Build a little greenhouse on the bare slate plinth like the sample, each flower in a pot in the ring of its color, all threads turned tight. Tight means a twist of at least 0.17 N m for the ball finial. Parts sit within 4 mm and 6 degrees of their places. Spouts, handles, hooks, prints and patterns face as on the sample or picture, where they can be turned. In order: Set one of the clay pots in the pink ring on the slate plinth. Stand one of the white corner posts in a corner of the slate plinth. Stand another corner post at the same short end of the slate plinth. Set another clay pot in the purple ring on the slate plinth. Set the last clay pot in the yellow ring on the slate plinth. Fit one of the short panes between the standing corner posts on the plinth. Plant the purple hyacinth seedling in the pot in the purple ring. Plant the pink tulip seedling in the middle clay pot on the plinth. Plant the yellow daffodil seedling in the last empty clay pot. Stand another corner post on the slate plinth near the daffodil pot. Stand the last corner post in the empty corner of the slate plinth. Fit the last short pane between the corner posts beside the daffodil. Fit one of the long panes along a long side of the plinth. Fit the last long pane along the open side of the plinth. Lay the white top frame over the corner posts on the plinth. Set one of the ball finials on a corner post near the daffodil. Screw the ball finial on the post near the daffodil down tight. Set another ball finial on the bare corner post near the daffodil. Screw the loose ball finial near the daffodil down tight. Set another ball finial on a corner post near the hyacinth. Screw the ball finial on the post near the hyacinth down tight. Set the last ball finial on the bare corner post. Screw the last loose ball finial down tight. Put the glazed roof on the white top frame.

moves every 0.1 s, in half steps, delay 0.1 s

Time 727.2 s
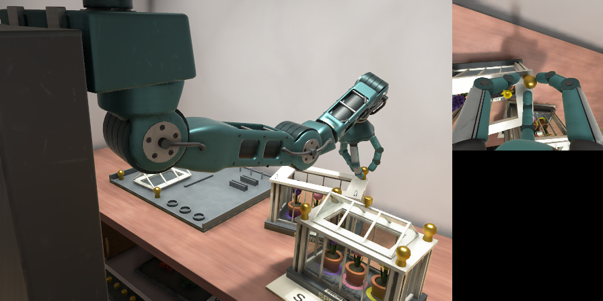C520 R595599486530595502553485417033t500475652i522513653m479512652e537565435

hold
hold
R500500500500502500500t500504500i496498500m503498500
Rt500505500i495497500m504498500
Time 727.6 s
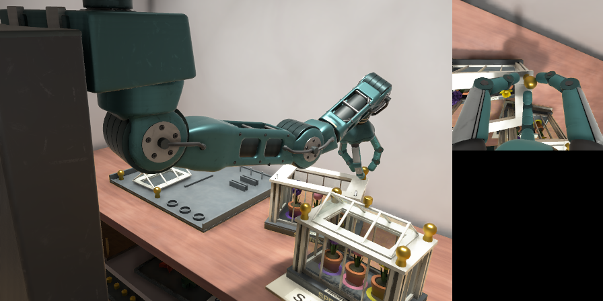C520 R595599486530595503556485419033t500475652i522513653m479512652e538564434

R500500500500504500500t500505500i498499500m504498500
R498500501500506500500t500505500i500500499m504498500
R498502501500510500500t500505500m504498500
R498502501500514500500t500505500m504498500
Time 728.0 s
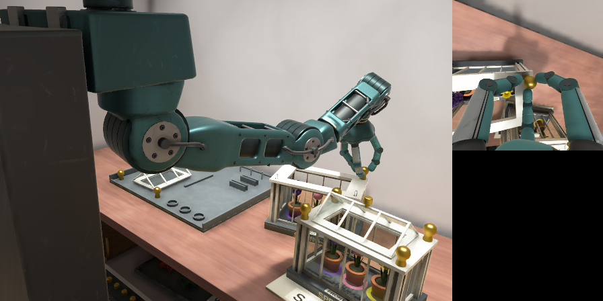C520 R595599487530595502554485417025t500482652i522512653m483510652e537565434

R499500503500526500500t500505500m504498500
R499500503498540501500t500505500m504498500
R500500504500554500500t500499500m504498500
R502500503499562498500t500505497i494496497m505497497
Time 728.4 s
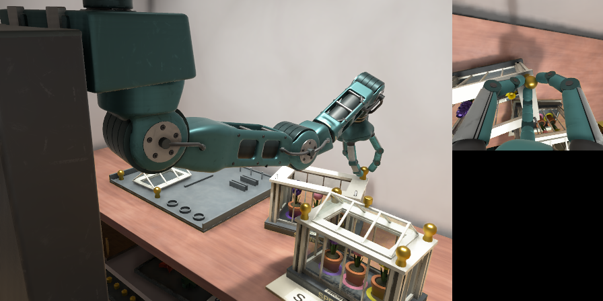C520 R595599487529596495534485407020t500486653i522513653m487508653e536566436

R503500505499570498500t500513493i483490492m514492491
R504498507499574498500t500517491i480488489m517490488
R506498506501574497500t500517491i477486488m518490488
R505498501501572497500t500517490i474485485m520489486
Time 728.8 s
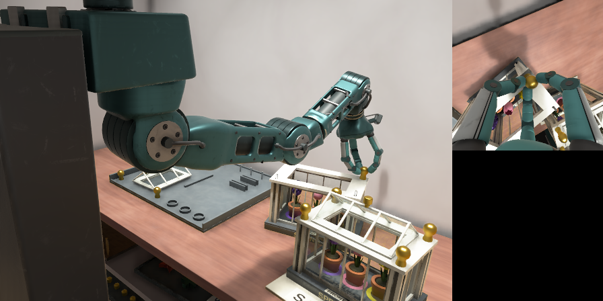C520 R595600488523595481484484403016t500488651i522513652m489506651e533565440

R507496500502562499500t500517490i471483482m521488485
R506496499500548500500i472483483m520489486
R504496495499530498500i471483483m519490487
Rt500513492m519490487
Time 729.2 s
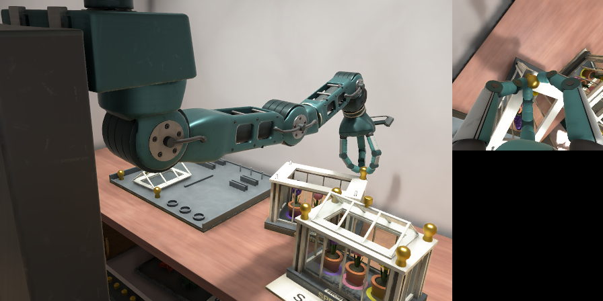C520 R596600489515595473448484416013t500492650i524514653m492505650e531556444

Rt501512493i470482483m519491488
Rt501512493m519492488
Rt501512493i469482482m519492488
Rt501511493m519493488
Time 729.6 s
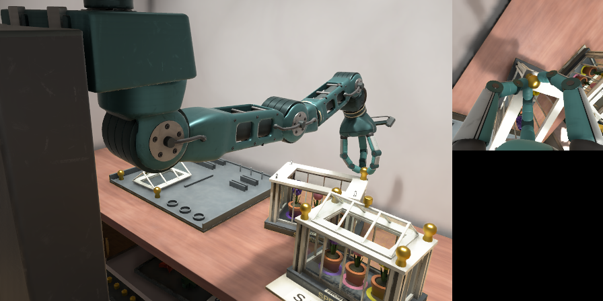C520 R596600489515595473446485417013t500493649i525514653m492505650e531554445

Rt501507496i480488491m512496493
Rt500501499i496498499m502499499
Rt500499500i501500500m499500500
Rt500498500m499501500
Rt500498500i501501500m499501500
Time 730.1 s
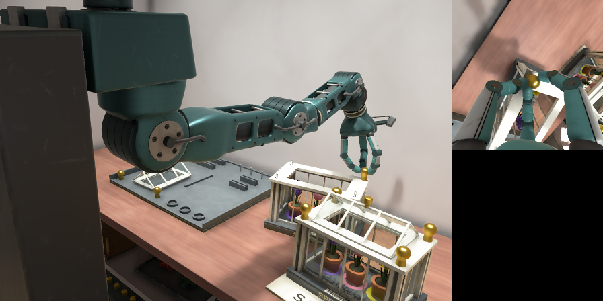C520 R596600488515595473446485417017t500491650i527515654m490506650e531554445

Rt500498500m498501500
Rt500488501i505503499m491505500
Rt500486502i504502499m488507501
Ri502501499m490506502
Ri498499500m495503502
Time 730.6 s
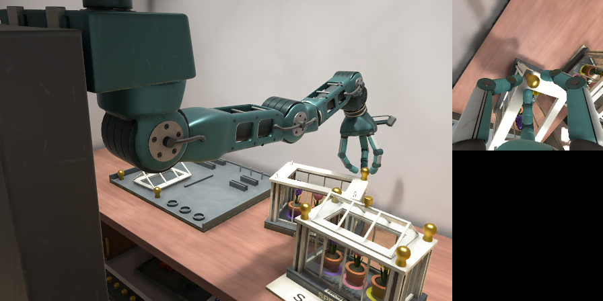C520 R596599488515595473445485418035t500479651i530517653m481511651e531554445

Rt500498501i497498500
Ri496498500
Ri496498499
Rt500499500i496497500
Ri496498500
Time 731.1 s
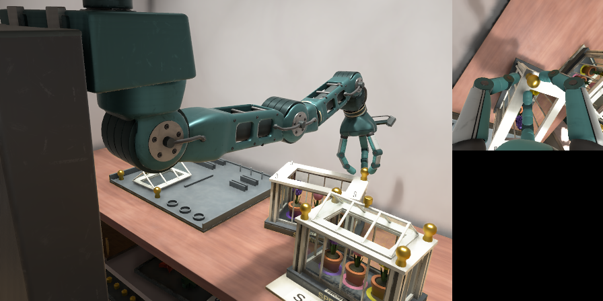C520 R596599488515595473446485418037t500475652i526515653m478513652e531554445

R500496500i496498500
R498484501i496497499
R492470502501498502500
R480454505501494502500
R461454510501488502500i499499500
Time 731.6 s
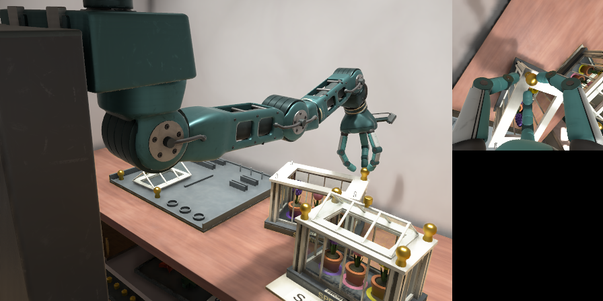C520 R596596488514595473446485417035t500474652i523513652m478513652e531553445

R434472514499480503500
R413496518498476504500
R401514523498472504500
R395520524498470504500
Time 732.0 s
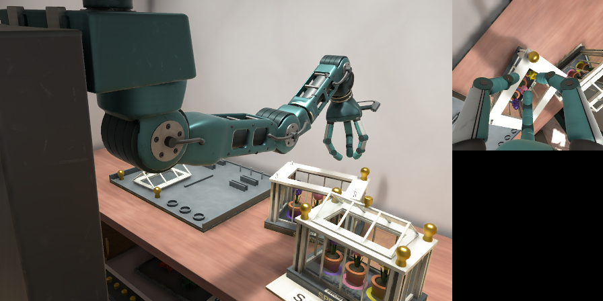C520 R583590491516596475457484411034t500474652i522512652m478513652e527563447

R392524523499468505500
R392522523499468505500
R393524525499470505500
R393524525497470507500
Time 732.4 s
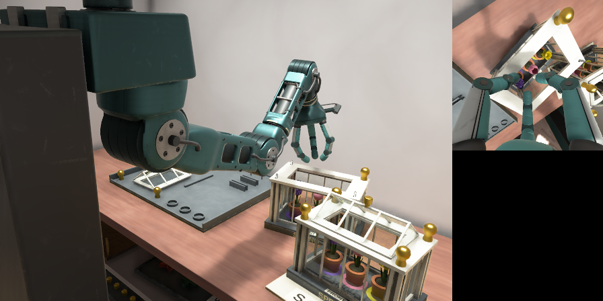C520 R562594496519596479479483404034t500474652i522512652m478513652e516577450

R395526524497470507500
R395526524499470505500
R395528524499468505500
R397528523499468505500
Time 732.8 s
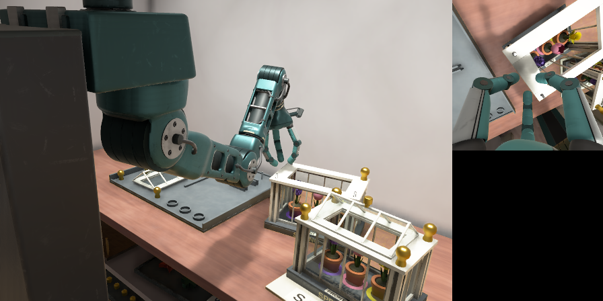C520 R539600502520596482501482402034t500474652i522512652m478513652e505586452

R397528523499470505500
R398530525500472504500
R395530524500470504500
R397530523500470504500
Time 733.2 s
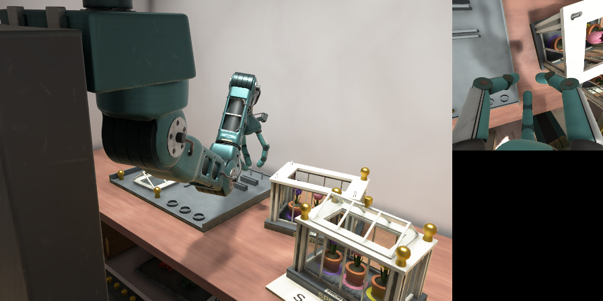C520 R518606507521597486524482405034t500474652i522512652m478513652e494592453

R397530523499470505500
R398530525498470504500
R397530523499468505500
R397530523500468504500
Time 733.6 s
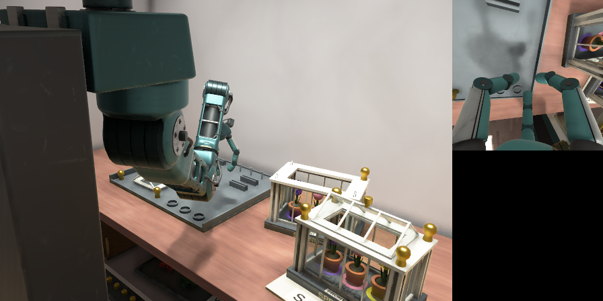C520 R496612512521597490544482412034t500474652i522512652m478513652e482596453

R397530523500470504500
R397530523500470504500
R398530525499470505500
R400528524499470505500
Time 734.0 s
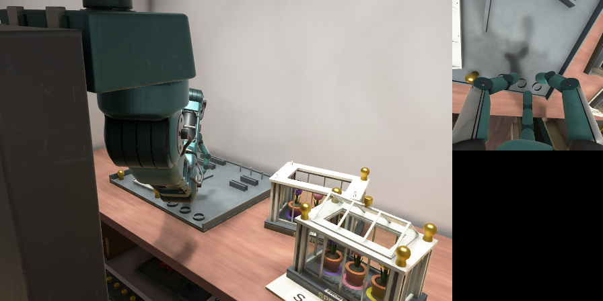C520 R474618517520598495564483425034t500474652i522512652m478513652e472598453

R408526521500472504500
R418524519500476504500
R434518514500480504500
R451512511502484503500
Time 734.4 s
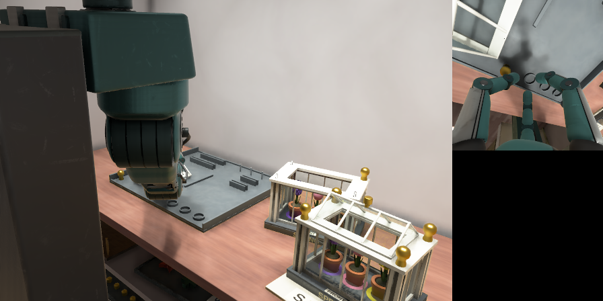C520 R454624522518598497578484439034t500474652i522512652m478513652e463596455

R465510507501490502500
R480506505
R492502502500498500500
hold
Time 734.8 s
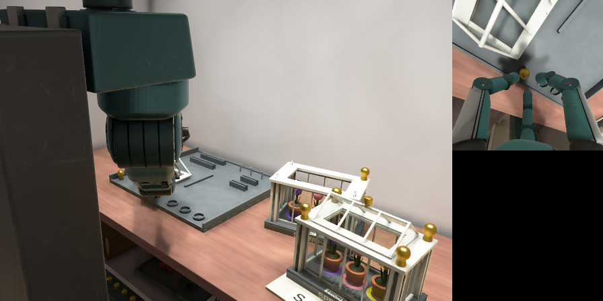C520 R446626524517598499583485446034t500474652i522512652m478513652e459594455

hold
hold
hold
R503512501
R503524501501500502500
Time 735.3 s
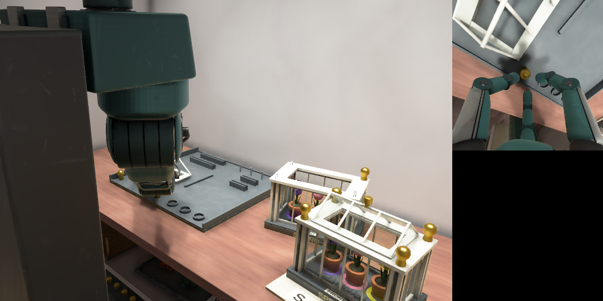C520 R446626524517599499583485446034t500474652i522512652m478513652e459594455

R503538501
R501544502
R500536500
R499524498
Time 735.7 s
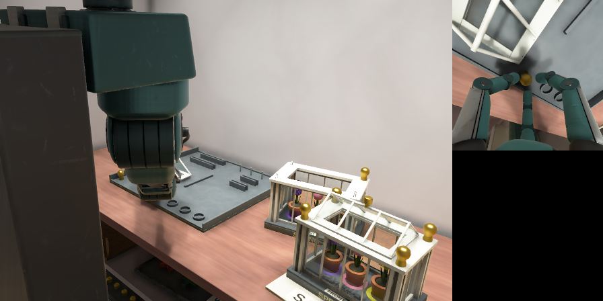C520 R447633524516599500583486446034t500474652i522512652m478513652e460597453

R500512500500500500500
hold
hold
R500498500
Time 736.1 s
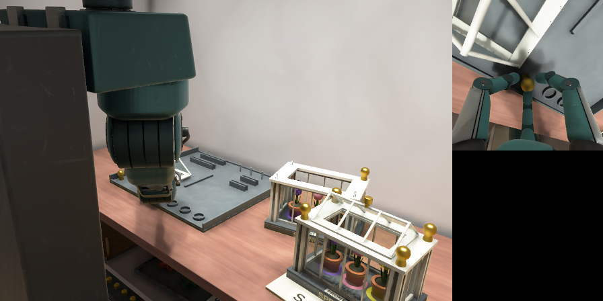C520 R447637524517599499583486446034t500474652i522512652m478513652e460598453

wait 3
Rt500505500i496498500m504498500
hold
Rt500505500i496498500m504498500
Rt500505500i496498500m504498500
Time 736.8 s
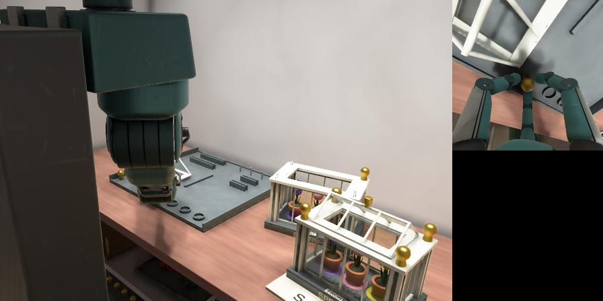C520 R447637524517599499583486446028t500478652i519511652m481511652e460598453

Rt500505500i496498500m504498500
Rt500502500i498499500m504498500
Ri498499499m502499499
Rt500505498i493496497m506497497
